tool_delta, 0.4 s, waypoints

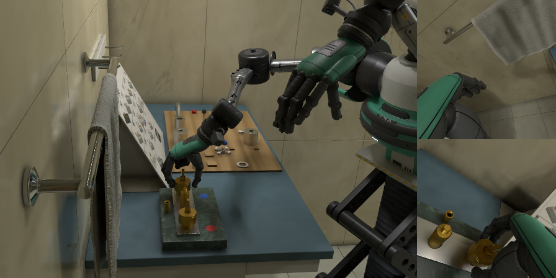R -36 597 1095, 1 100 1, -100 1 5, 43, tips 16 17 124, 24 75 126, 6 75 125, -11 43 56, -22 42 51. L 182 267 734, 0 100 0, 89 0 45, 96, tips 15 12 123, 21 -106 124, 4 -106 125, -13 -107 122, -28 -104 102. Base. Camera 669, 2 39 92, 100 -5 0

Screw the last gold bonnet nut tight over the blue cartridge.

R500499500500501406502t500500500i500502500m500501500r500498503l500499501 L500500500 B500500500
